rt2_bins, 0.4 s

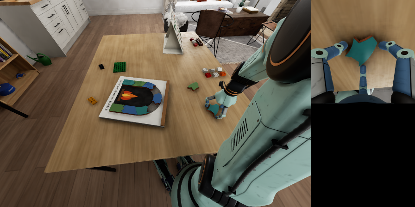R 208 -270 19, 0 0 -100, -87 -49 0, 80, tips 0 -48 146, 41 24 146, -42 24 147. Base. Head -26 54. Camera 73 178 522, 52 -26 -81, -44 -90 0

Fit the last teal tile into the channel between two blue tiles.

0 128 128 128 128 128 128 138 128 135 128 123 124 127 134 125 128 128 128 128 128 128
